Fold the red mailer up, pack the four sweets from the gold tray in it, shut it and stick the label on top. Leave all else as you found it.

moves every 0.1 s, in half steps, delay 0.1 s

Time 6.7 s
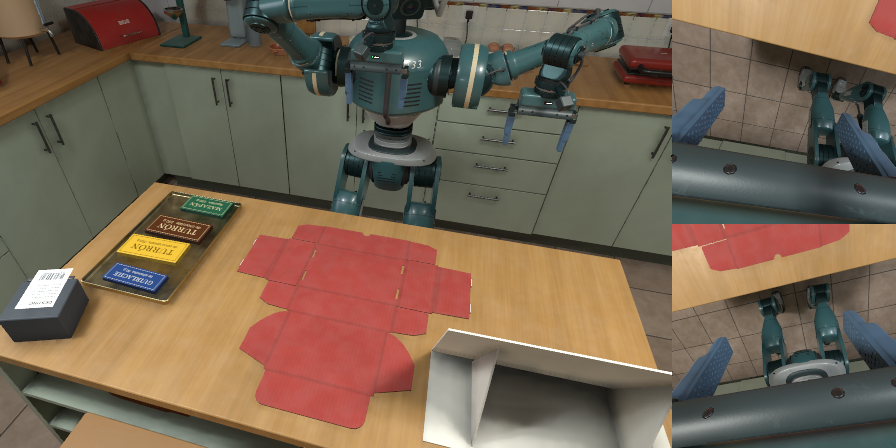C540 R526611487500600500404500527110e461568522 L619632472501600500404500527110e668581528

B502505499
hold
hold
hold
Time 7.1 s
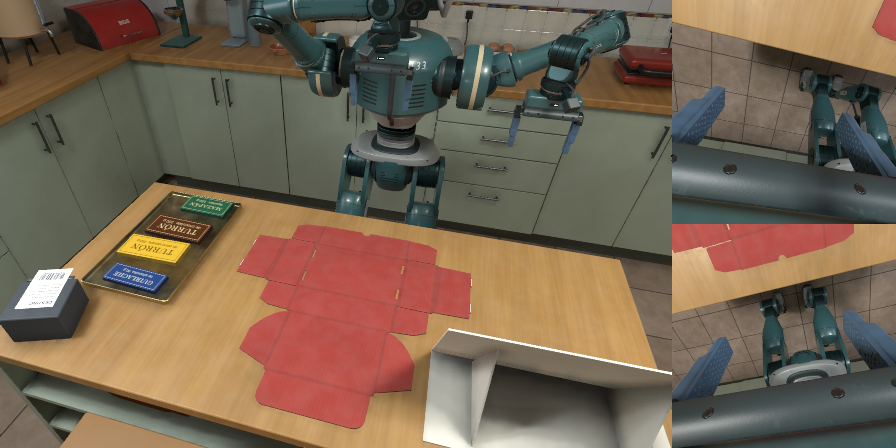C540 R528611485500600500404500527110e463568521 L621632471501600500404500527110e670581526

L500500500
L504500495499498502500
L507502488496496505500
L510504480497494508500e512524497
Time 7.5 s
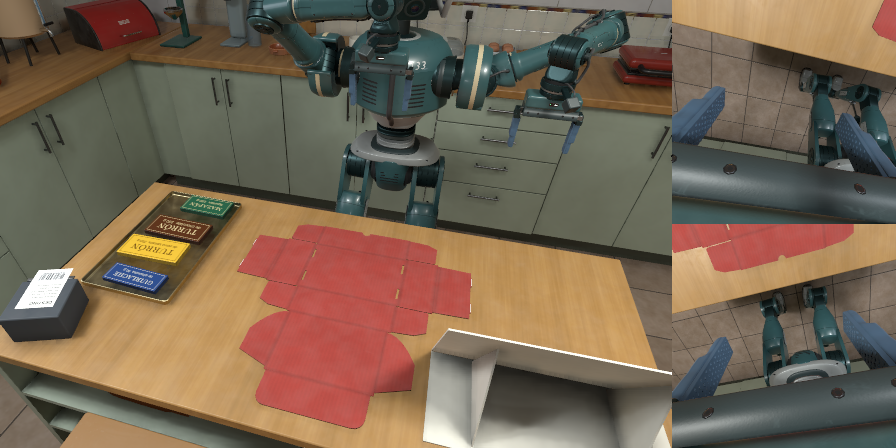C540 R528611485500600500404500527110e462568521 L621632470500600500404500527110e670581527

L514506471495494511500e515536493
L518510461493492512500e517544490
L523514455492488514500e518552489
L524520451493486517500e518562486
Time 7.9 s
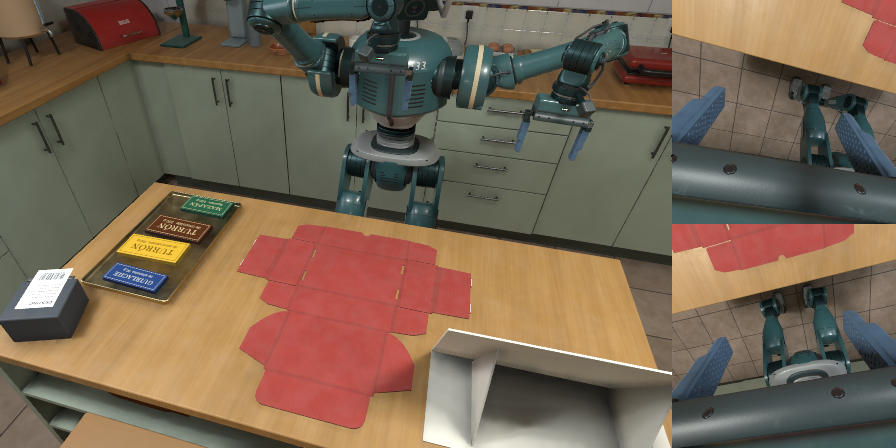C540 R528611485500600500404500527110e462568521 L624633464493600496403494522110e673589525

L524526443491486518500e516572482
L523534438494486518500e510578470
L519544434494486518500e505580466
L511556431497486518500e497584460
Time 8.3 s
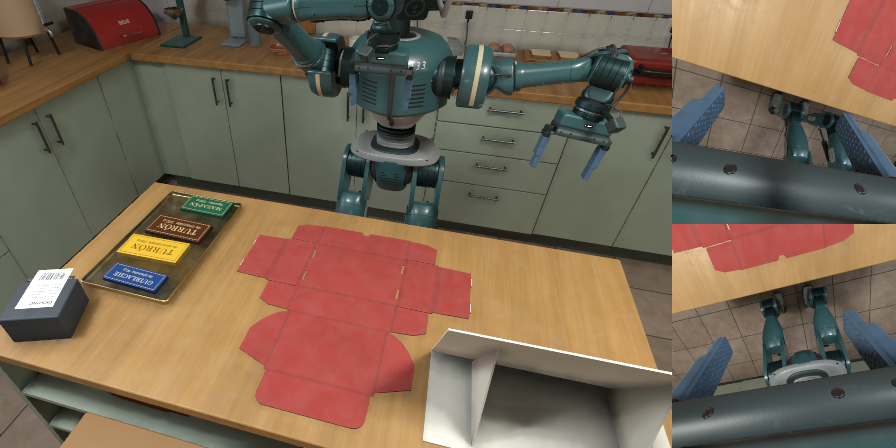C540 R528611485500600500404500527110e462568521 L629639452480597490403481513110e677604521

L500562426498488516500e489586450
L488570425499490514500e477586443
L472574423501492513500e466580438
L456578425503494510500e455574432
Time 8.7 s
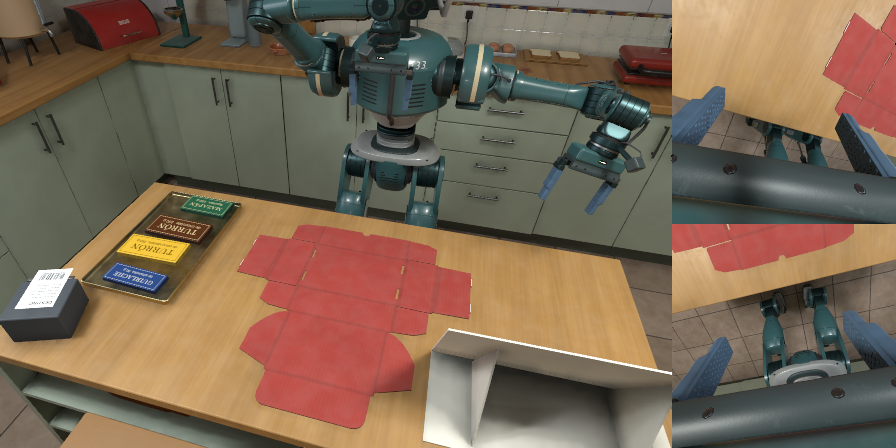C540 R528611485500600500404500527110e462568521 L629652437469594486405469504110e674622510

L440576426504498505500e443566429
L425572430503502500500e433558426
L411568435502504497500e426546426
L403558439502508494500e419534428
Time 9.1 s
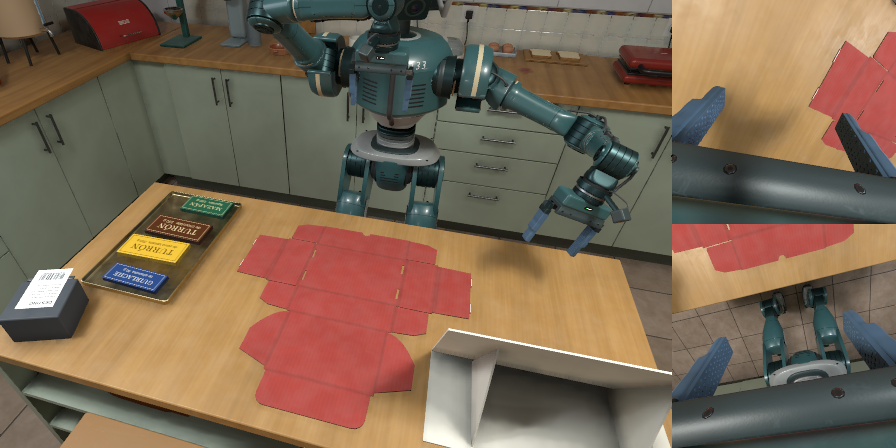C540 R528611485500600500404500527110e462568521 L617668421465593489406465502110e662637495

L399548445500510490500e414522432
L394538452497510488500
L394526459495512486500
L399516465495514484500
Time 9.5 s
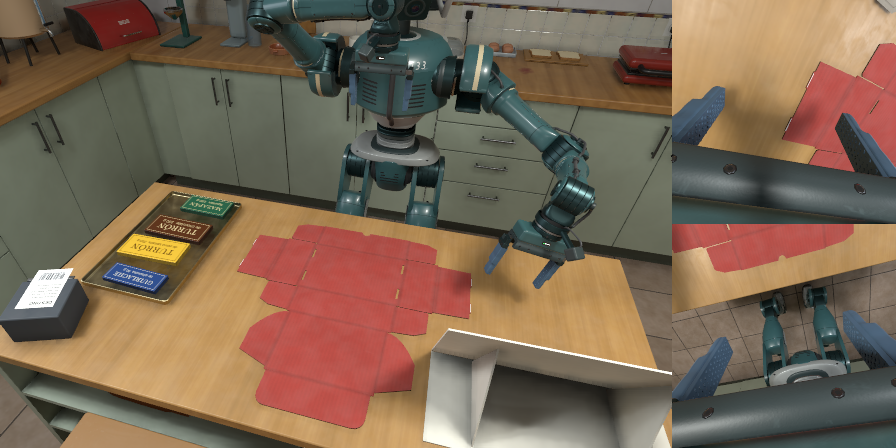C540 R528611485500600500404500527110e463568521 L595679409470595492405471508110e643643480

L406508469493512482500
L415500474491512481500
L424494479490512483500e431478472
L433490483489510485500e441476476
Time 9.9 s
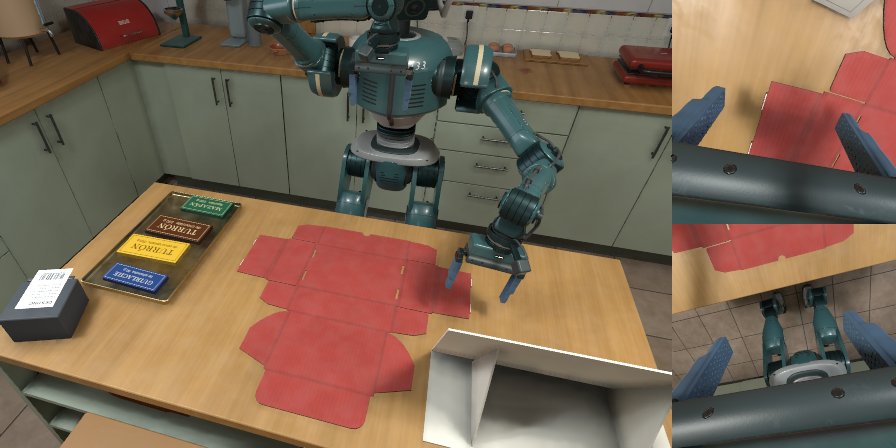C540 R528611485500600500404500527110e463568521 L576681403480598491403482517110e623641470

L445488484491508486500
L454490488491506488500
L466490492493506490500
L478492493495504494500
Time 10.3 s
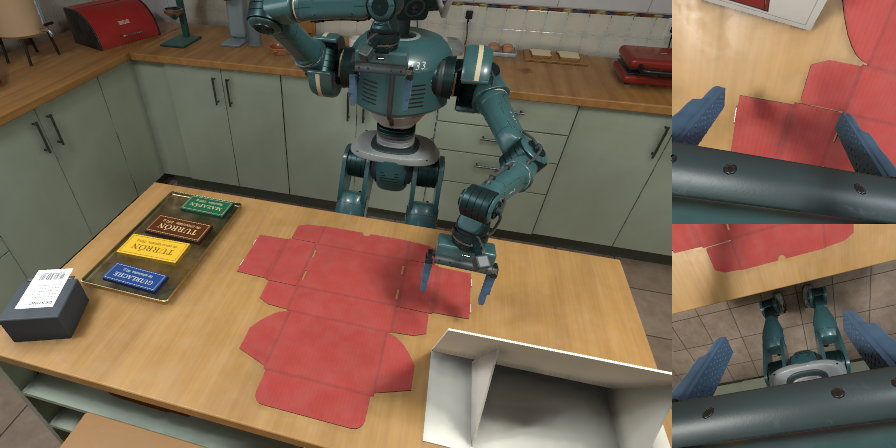C540 R528611485500600500404500527110e463568521 L561679399492598484403496526110e611637467

L488496496
L496500499498500499500
hold
hold
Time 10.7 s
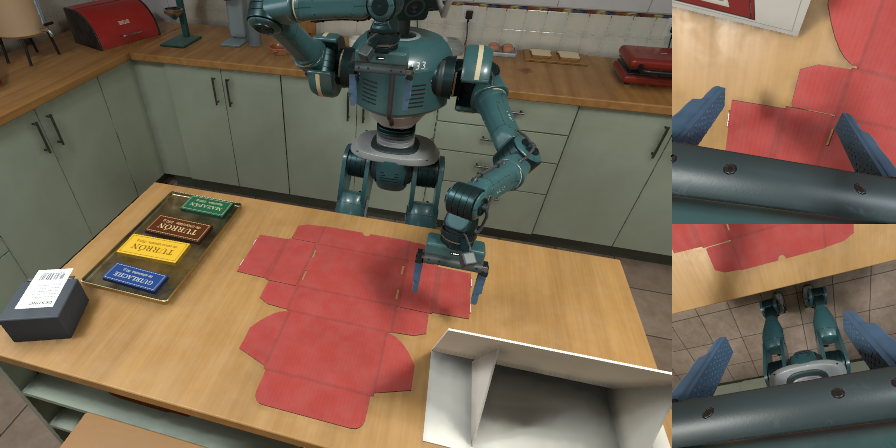C540 R528611485500600500404500527110e463568521 L558678398495598482404500528110e608636466

hold
R502500501501502498500
R508502503504504495500
R514504505507508490500
R521506508509514484500
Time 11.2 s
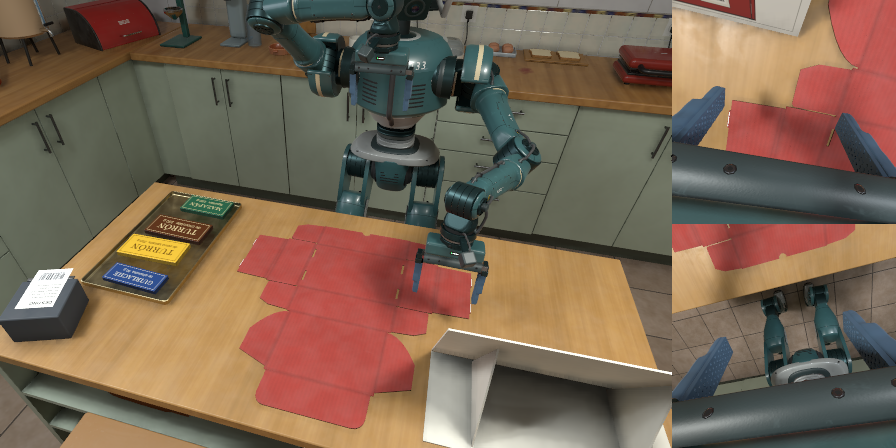C540 R528611486501600502404501529110e462568520 L558678398495598481404500527110e608636466

R527508510511518481500
R535506513517524477500
R541504515523528472500
R547500514530534470500e489520492
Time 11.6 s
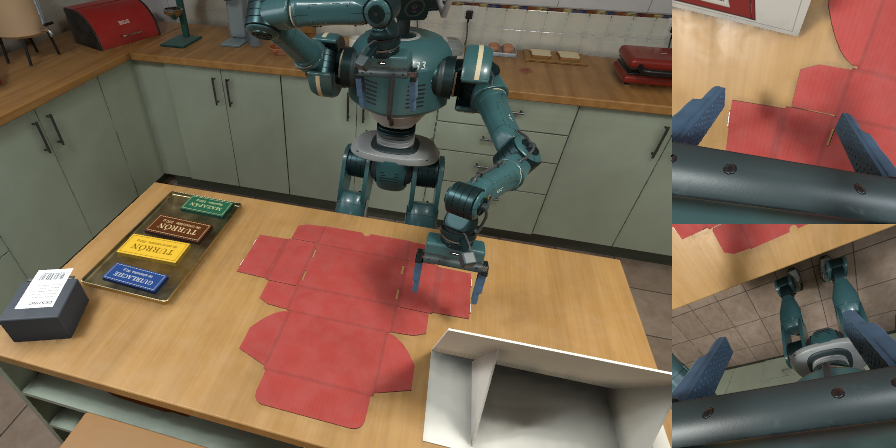C540 R534613488515598510410510542110e461571519 L558678398495598481404500527110e608636466

R551494515536540467500
R554486515540544465500
R556476511549548464500
R557466507557552463500
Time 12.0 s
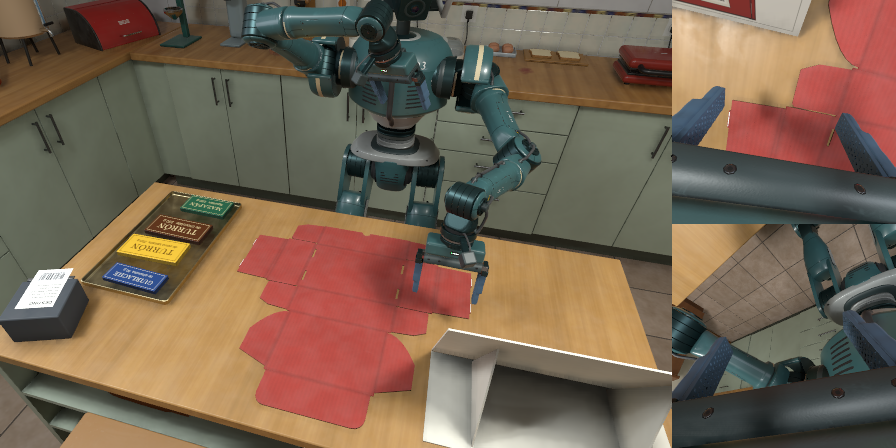C540 R545611491543587525429515569110e458576516 L558678398495598481404500527110e608636466

R554456497566554464500
R549448487576556464500
R543440472586558464500
R532434456596556467500
